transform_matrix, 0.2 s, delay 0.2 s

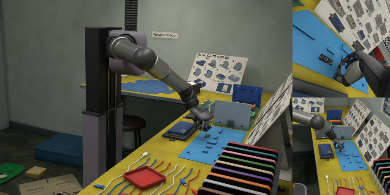R 486 -114 34, 0 0 -100, 96 -29 0, 3, tips 15 27 90, 15 49 91, 5 37 56, -8 35 50. Base. Camera 831 -1435 515, -42 88 -24, 90 44 4
matrix: 0.294 0.956 -0.001 0.486 0.956 -0.294 0.003 -0.114 0.002 -0.001 -1.000 0.034; gripper: 0.003; thumb: 0.015 0.027 0.090; index: 0.015 0.049 0.091; middle: 0.005 0.037 0.056; ring: -0.008 0.035 0.050
base: 0.000 0.000 0.000

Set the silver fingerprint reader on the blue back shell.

matrix: 0.344 0.939 0.001 0.384 0.939 -0.344 0.004 -0.107 0.004 -0.001 -1.000 0.034; gripper: 0.000; thumb: 0.015 0.029 0.089; index: 0.016 0.046 0.090; middle: 0.005 0.037 0.057; ring: -0.008 0.034 0.050
